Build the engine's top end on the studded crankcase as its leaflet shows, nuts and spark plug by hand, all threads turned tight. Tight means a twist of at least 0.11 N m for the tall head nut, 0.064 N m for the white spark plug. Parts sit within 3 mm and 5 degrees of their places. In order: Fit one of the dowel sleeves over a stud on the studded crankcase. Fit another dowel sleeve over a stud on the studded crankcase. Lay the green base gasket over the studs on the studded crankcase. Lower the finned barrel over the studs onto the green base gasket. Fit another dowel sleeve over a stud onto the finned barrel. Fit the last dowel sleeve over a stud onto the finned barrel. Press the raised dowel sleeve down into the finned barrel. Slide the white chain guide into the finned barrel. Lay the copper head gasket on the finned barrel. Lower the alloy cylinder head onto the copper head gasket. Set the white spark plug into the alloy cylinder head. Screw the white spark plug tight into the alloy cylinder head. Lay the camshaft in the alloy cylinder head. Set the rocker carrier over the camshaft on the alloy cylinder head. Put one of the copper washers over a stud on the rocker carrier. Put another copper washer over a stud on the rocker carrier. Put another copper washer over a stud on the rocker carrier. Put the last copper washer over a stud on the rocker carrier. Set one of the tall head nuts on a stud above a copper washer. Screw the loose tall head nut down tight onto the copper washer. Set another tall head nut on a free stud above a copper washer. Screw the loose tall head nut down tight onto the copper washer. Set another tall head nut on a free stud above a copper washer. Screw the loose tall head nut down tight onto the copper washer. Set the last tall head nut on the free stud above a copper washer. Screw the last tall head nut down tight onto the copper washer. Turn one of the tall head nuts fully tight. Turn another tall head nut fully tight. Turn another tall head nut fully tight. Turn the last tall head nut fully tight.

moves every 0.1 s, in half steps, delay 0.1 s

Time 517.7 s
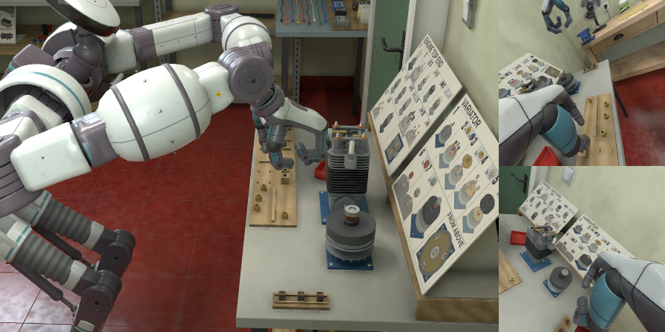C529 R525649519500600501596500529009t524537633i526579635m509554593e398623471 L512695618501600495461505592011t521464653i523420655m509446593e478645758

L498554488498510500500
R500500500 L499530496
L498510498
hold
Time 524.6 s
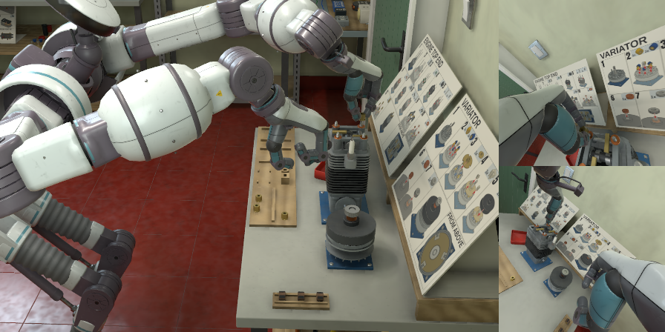C529 R525649519500600501596500529009t524537633i526579635m509554593e398623471 L570657600505600502415505447002t522458652i524427654m509445579e494617688

L500508500
L500508500
L500508500
L500508500
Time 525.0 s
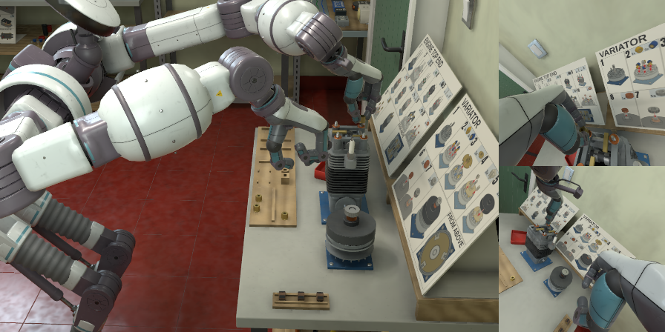C529 R525649519500600501596500529009t524537633i526579635m509554593e398623471 L570658600505600502415505447002t522458652i524427654m509445579e494618688

L500508500
hold
hold
hold
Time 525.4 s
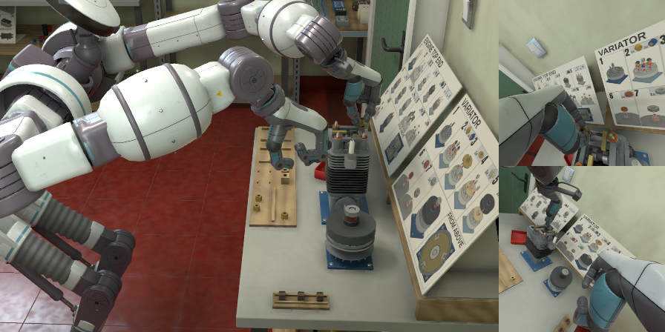C529 R525649519500600501596500529009t524537633i526579635m509554593e398623471 L570660600505600502415505447002t522458652i524427654m509445579e494619688

Lt501493498i501506498m500500501
Lt500501500i500499500m500500502
Lt499505500i500495500m500500503
Lt500504500m500500503
Lm500500503
Lt501501500i499499500m500500503
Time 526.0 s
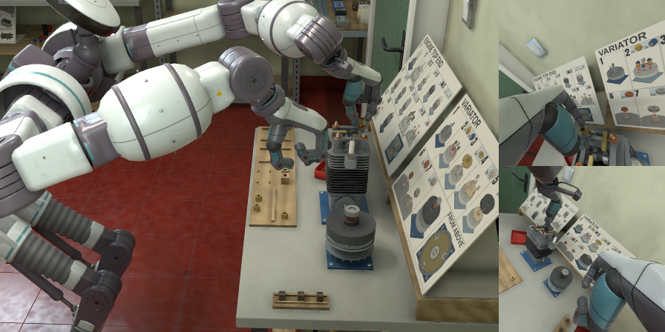C529 R525649519500600501596500529009t524537633i526579635m509554593e398623471 L570660600505600502415505447008t522462653i525423654m509445582e494619688

hold
Lt501498500i499502500m500500502
Lt501493499i501507499
Lt501489498i501511498m500500502
Lt499490498i502511498
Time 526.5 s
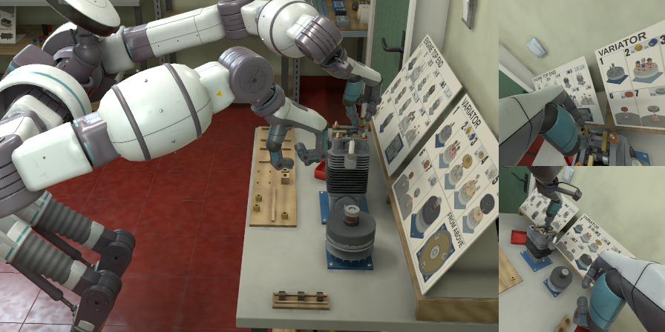C529 R525649519500600501596500529009t524537633i526579635m509554593e398623471 L570660600505600502415505447003t523459652i524426654m509445585e494619688

Lt499491498
Lt498491498
Lt497490498i503509497
Lt496489498i504510497
Lt496489498i505510497m500500501
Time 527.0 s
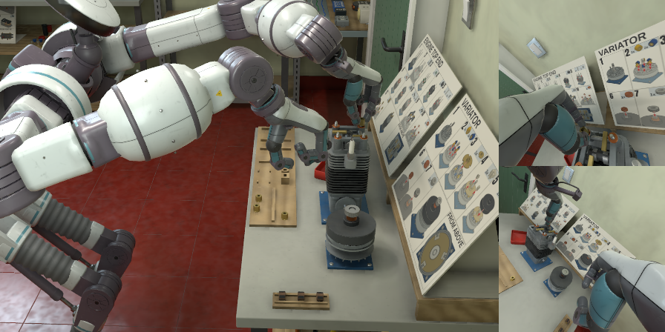C529 R525649519500600501596500529009t524537633i526579635m509554593e398623471 L570660600505600502415505447002t521458653i525428654m509445587e494619688

Lt497488497i505511497
Lt498487498i503511497
Li501511497
Lt496496500i502503500
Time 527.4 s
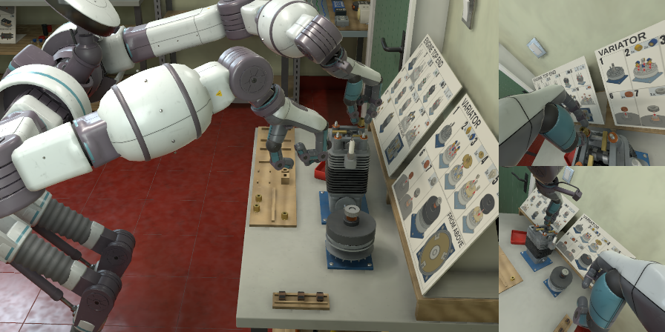C529 R525649519500600501596500529009t524537633i526579635m509554593e398623471 L570660600505600502415505447000t514455653i533431654m509445587e494619688

Lt496498500i504500500
Lt495500500i505499500
Lt498502499i503497499
Lt504506500i497494500
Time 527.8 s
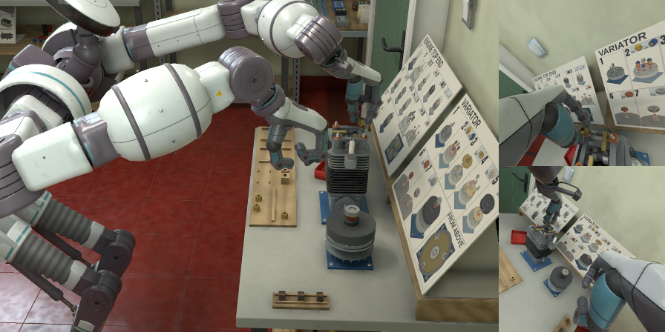C529 R525649519500600501596500529009t524537633i526579635m509554593e398623471 L570660600505600502415505447000t508453653i537432654m509445587e494619688

Lt510509500i490492500
Lt514508500i487493500
Lt511503499i490497500
Lt506497499i495503499
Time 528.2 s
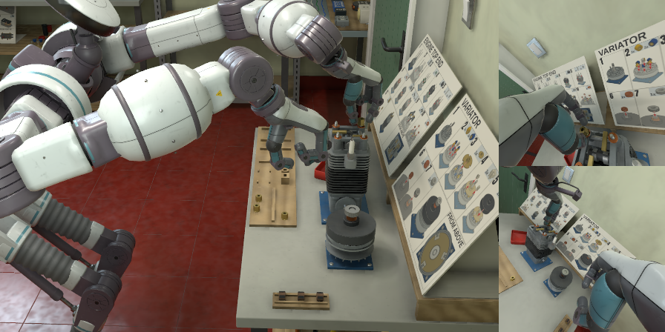C529 R525649519500600501596500529009t524537633i526579635m509554593e398623471 L570660600505600502415505447006t517461653i529424654m509445587e494619688

Lt503491499i500509499
Lt501489498i501511498
Lt499491498i501510498
Li502509498
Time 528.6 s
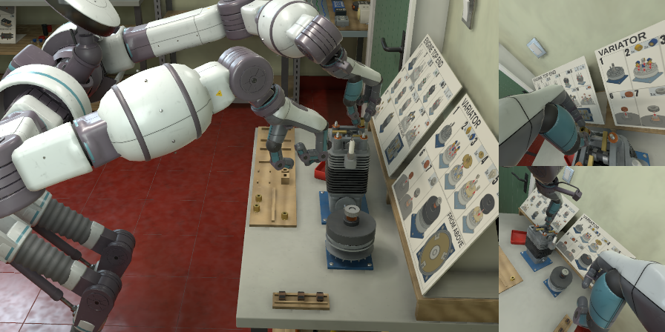C529 R525649519500600501596500529009t524537633i526579635m509554593e398623471 L570660600505600502415505447002t523458653i524427654m509445587e494619688

Lt498491498
Lt497490498i504509497
Lt497489498i505510497
Lt497488498i505510497
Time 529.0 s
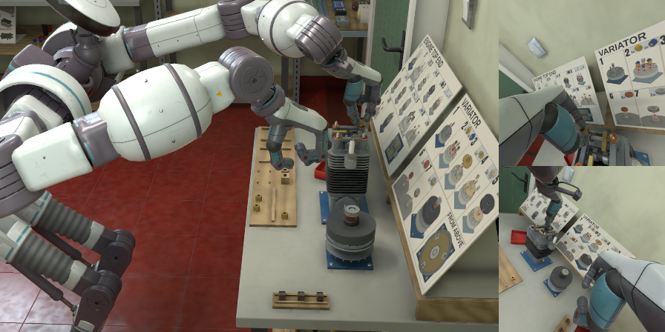C529 R525649519500600501596500529009t524537633i526579635m509554593e398623471 L570660600505600502415505447001t520458653i526428654m509445587e494619688

Lt498488498i504511497
Lt499488498i502511497
L502502502t500488498
Lt496497500i502501500
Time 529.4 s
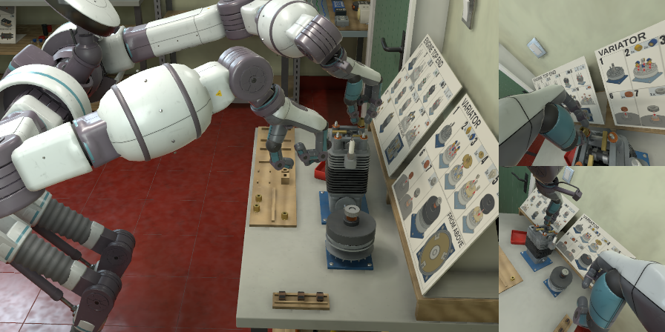C529 R525649519500600501596500529009t524537633i526579635m509554593e398623471 L570660600505600502415505447000t512454653i534432654m509445587e494619688

Lt495500499i504498500
Lt496501499i504497500
Lt501505500i500495500
Lt508508500i493493500
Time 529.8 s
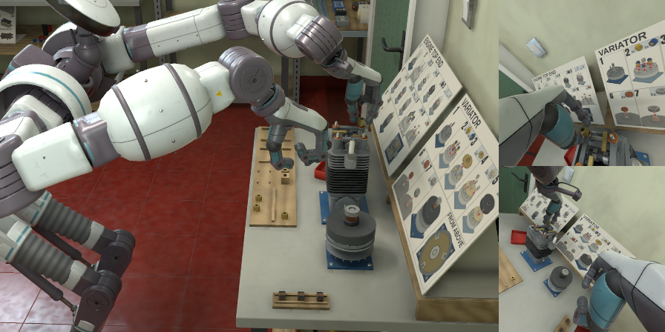C529 R525649519500600501596500529009t524537633i526579635m509554593e398623471 L570660600505600502415505447000t507453652i538431654m509445587e494619688

Lt514508500i488493500
Lt513506500i488495500
Lt508500500i493501500
Lt504493499i498507499
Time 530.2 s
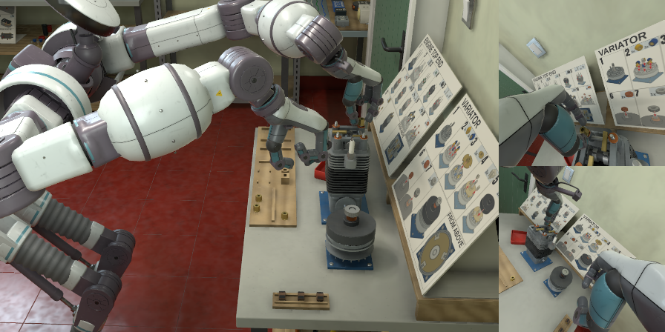C529 R525649519500600501596500529009t524537633i526579635m509554593e398623471 L570660600505600502415505447007t520462652i527424654m509445587e494619688

Lt502489498i501511498
Lt499490498i501510498
hold
Lt498490498i503509498
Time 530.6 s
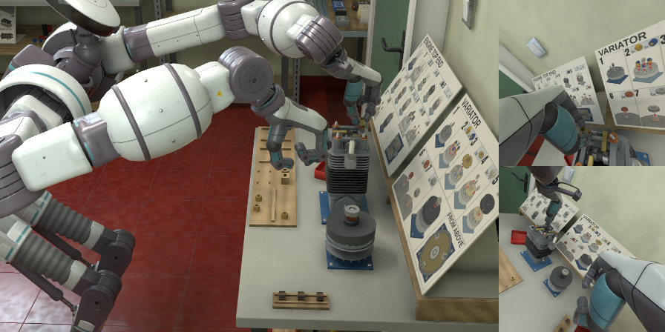C529 R525649519500600501596500529009t524537633i526579635m509554593e398623471 L570660600505600502415505447002t523459652i524428654m509445587e494619688

Lt498490497i504509497
Lt497489497i505509497
Lt497488498i504510497
Lt497487498i503510497
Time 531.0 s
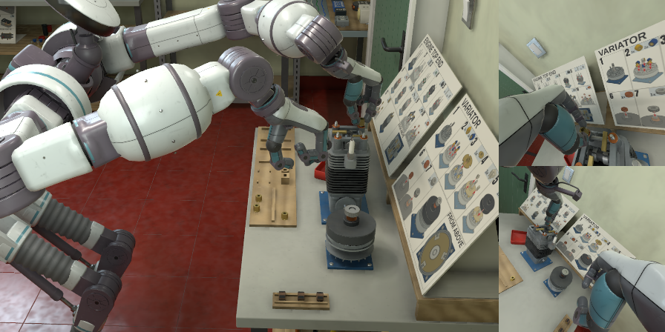C529 R525649519500600501596500529009t524537633i526579635m509554593e398623471 L570660600505600502415505447000t518458652i529429654m509445588e494619688

Lt498487498i502510497
Lt500487498i502510498
Lt497496499i503502500
Lt496499500i504500500
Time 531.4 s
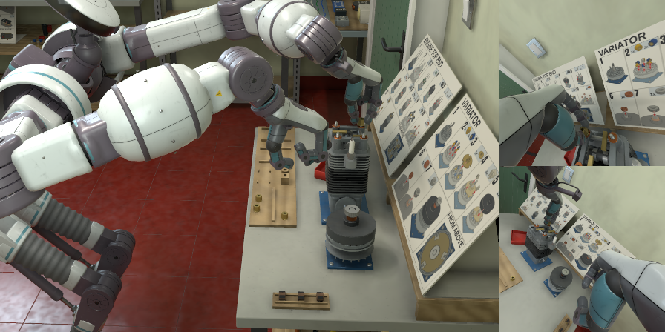C529 R525649519500600501596500529009t524537633i526579635m509554593e398623471 L570660600505600502415505447000t512454653i534432654m509445588e494619688

Lt495500500i504498500
Lt499503500i502496500
Lt505506500i496493500
Lt511508500i489492500
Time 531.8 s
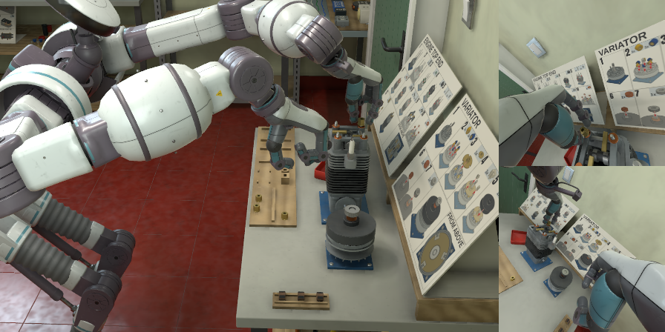C529 R525649519499600501596500529009t524537633i526579635m509554593e398623471 L570660600505600502415505447000t507454653i538431654m509445588e494619688

Lt514507500i487494500
Lt511502499i491499499
Lt506496499i496505499
Lt502490498i500509498
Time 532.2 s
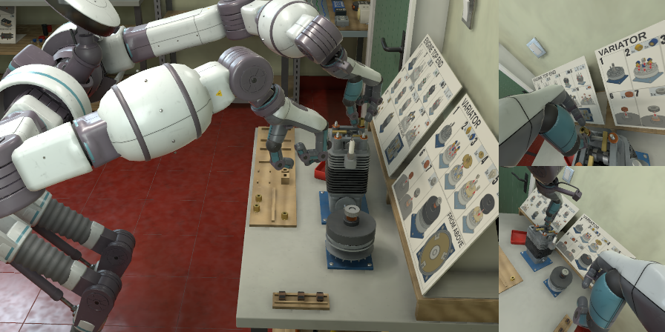C529 R525649519500600501596500529009t524537633i526579635m509554593e398623471 L570660600505600502415505447007t522462653i525424654m509445587e494619688

Lt501489498i501510498
Lt499490498
Lt498491498i502509498
Lt497490498i503509498
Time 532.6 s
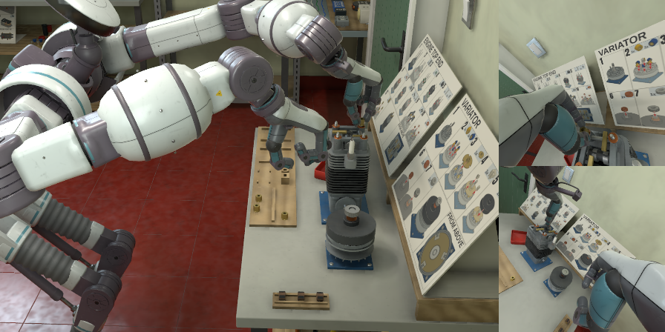C529 R525649519500600501596500529009t524537633i526579635m509554593e398623471 L570660600505600502415505447002t523458653i524427654m509445587e494619688

Lt496490498i504509498
Lt497488497i505510497
Lt497488497i505510497
Lt498487498i504511497
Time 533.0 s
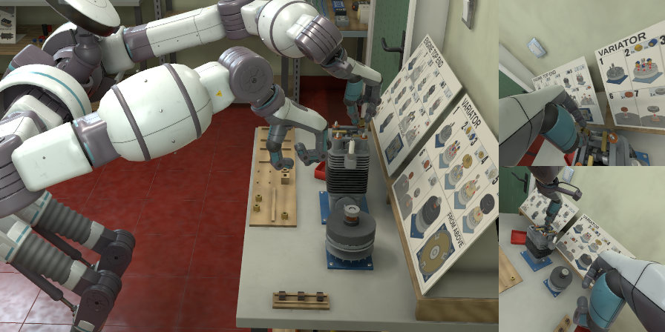C529 R525649519500600501596500529009t524537633i526579635m509554593e398623471 L570660600505600502415505447000t518458653i528429654m509445588e494619688

Lt499487498
Li500510497
Lt496498499i503500500
Lt495500499i505498500
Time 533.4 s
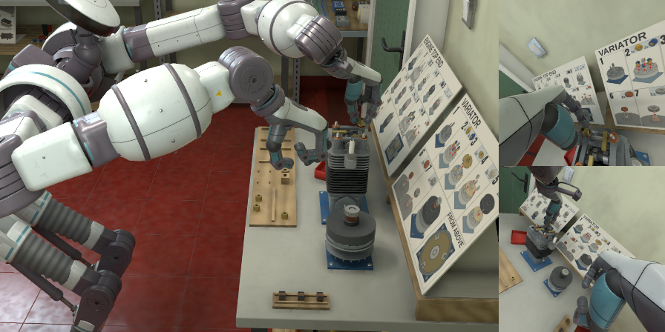C529 R525649519500600501596500529009t524537633i526579635m509554593e398623471 L570660600505600502415505447000t512454653i534433654m509445588e494619688

Lt496502500i503496500
Lt502505500i498494500
Lt509508500i491492500
Lt514508500i487493500
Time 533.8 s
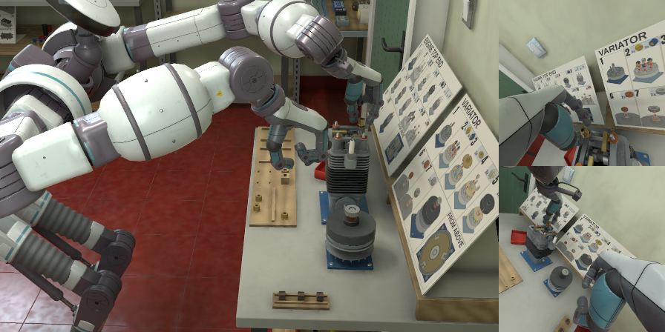C529 R525649519499600501596500529009t524537633i526579635m509554593e398623471 L570660600505600502415505447000t508455652i538430654m509445588e494619688

Lt512504500i489496500
Lt508498500i495502500
Lt503492499i499508499
Lt502489498i501511498
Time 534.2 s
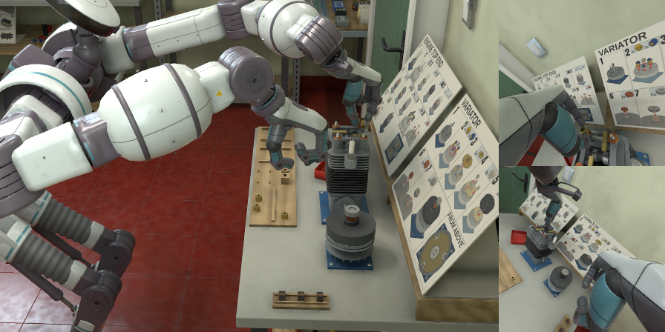C529 R525649519500600501596500529009t524537633i526579635m509554593e398623471 L570660600505600502415505447007t522461652i524424654m509445587e494619688

Lt499490498i501509498
hold
Lt498491498i503509498
Lt497490498i504509498
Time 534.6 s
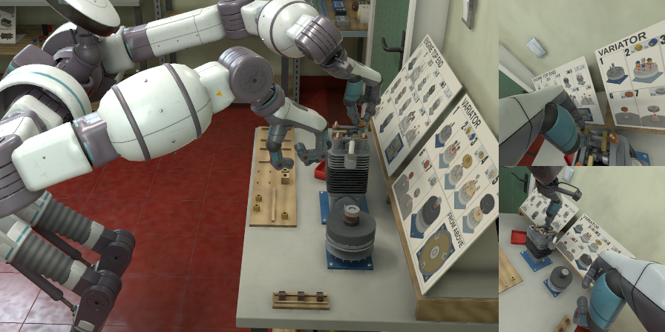C529 R525649519500600501596500529009t524537633i526579635m509554593e398623471 L570660600505600502415505447002t522459653i524428654m509445587e494619688

Lt496489497i504510497
Lt496488497i504510497
Lt497487498i504510497
Lt498487498i503510497
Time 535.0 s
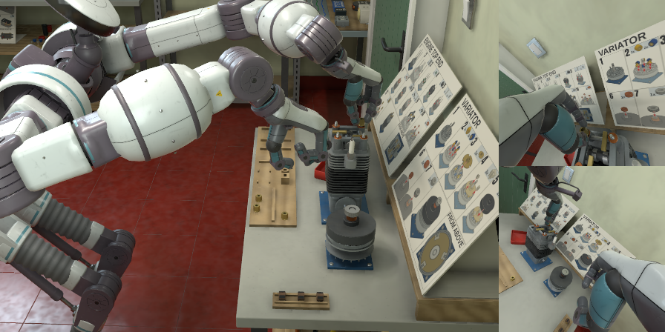C529 R525649519500600501596500529009t524537633i526579635m509554593e398623471 L570660600505600502415505447000t517457653i529429654m509445588e494619688

Lt500487498i501510497
Lt497497499i503502500
Lt496500499i505499500
Lt496501500i505498500
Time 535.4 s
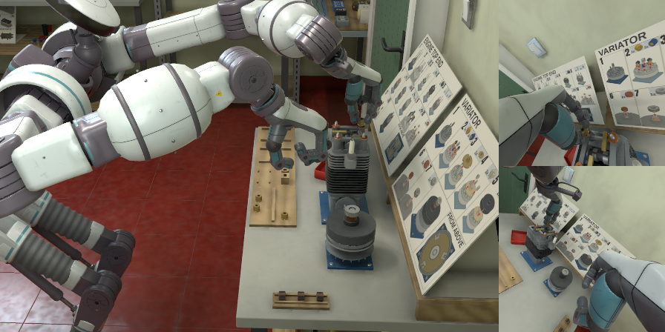C529 R525649519500600501596500529009t524537633i526579635m509554593e398623471 L570660600505600502415505447000t510453653i535433654m509445588e494619688

Lt500504500i501495500
Lt506507500i494493500
Lt512508500i488492500
Lt513506500i487494500
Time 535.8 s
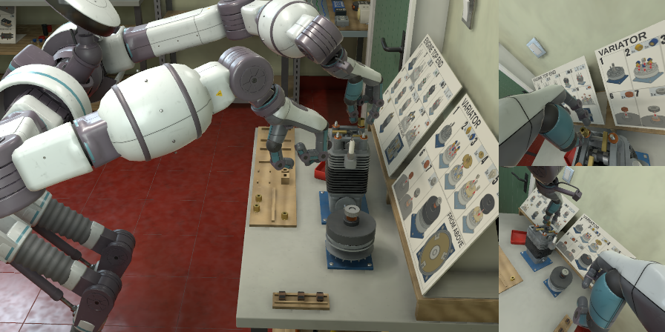C529 R525649519500600501596500529009t524537633i526579635m509554593e398623471 L570660600505600502415505447000t510457652i537428654m509445588e494619688

Lt510501500i492499500
Lt505494499i497506499
Lt502489498i500511498
Lt499489498i501511498
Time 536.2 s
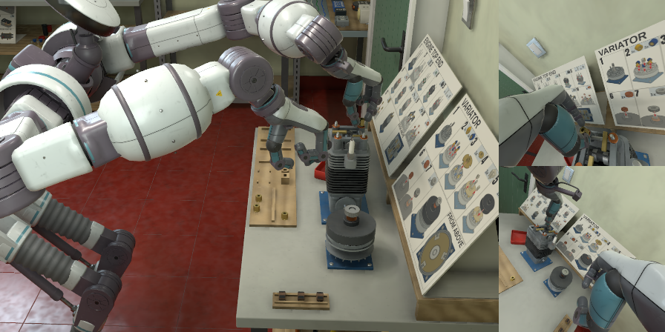C529 R525649519500600501596500529009t524537633i526579635m509554593e398623471 L570660600505600502415505447005t523461652i524425654m509445587e494619688

hold
Lt498491498i502509498
L500502500t497490498i503509498
Lt497489497i505509497
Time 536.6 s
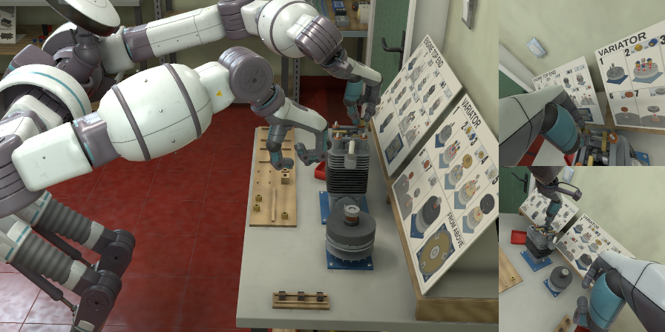C529 R525649519500600501596500529009t524537633i526579635m509554593e398623471 L570660600505600502415505447002t522459653i524428654m509445588e494619688

Lt497488498i505510497
Lt497488498i504510497
Lt498487498i503510497
Li502511498
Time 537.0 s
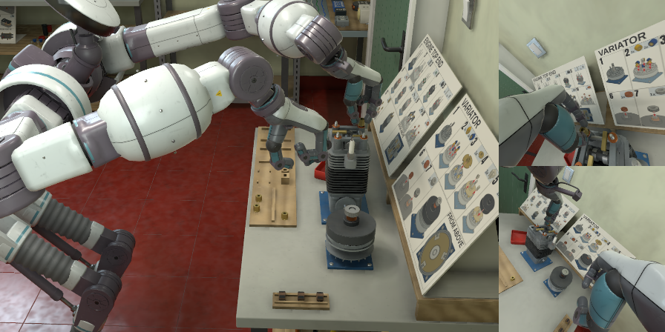C529 R525649519500600501596500529009t524537633i526579635m509554593e398623471 L570660600505600502415505447000t515456653i532430654m509445588e494619688

Lt497496499i503503500
Lt496498500i503500500
Lt495500500i504498500
Lt497502500i502496500
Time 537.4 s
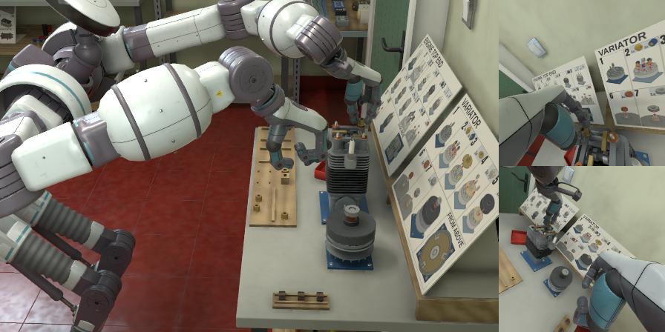C529 R525649519500600501596500529009t524537633i526579635m509554593e398623471 L570660600505600502415505447000t509454653i536433654m509445588e494619688

Lt503506500i497493500
Lt510508500i490492500
Lt514507500i487493500
Lt512503499i490498499
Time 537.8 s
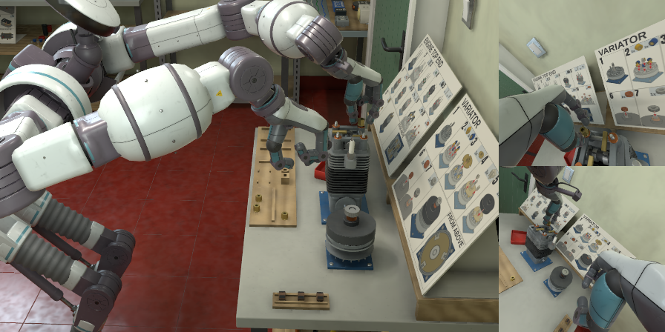C529 R525649519500600501596500529009t524537633i526579635m509554593e398623471 L570660600505600502415505447005t514460653i531425654m509445588e494619688

Lt507497499i496504499
Lt503491498i500509498
Lt501489498i501511498
Lt499490498i501509498
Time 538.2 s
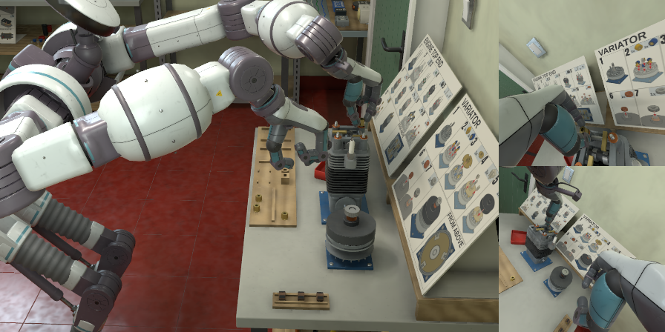C529 R525649519500600501596500529009t524537633i526579635m509554593e398623471 L570660600505600502415505447003t523459652i524426654m509445587e494619688

Lt498491498i502509498
Lt497491498i503509498
Lt497490498i504509498
Lt497489498i505510497
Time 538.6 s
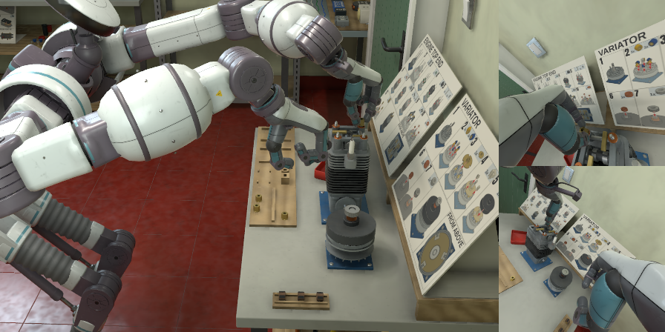C529 R525649519500600501596500529009t524537633i526579635m509554593e398623471 L570660600505600502415505447001t520458653i526428654m509445588e494619688

Lt497488498i504510497
Lt497487498i503511497
Lt499487498i502511497
hold
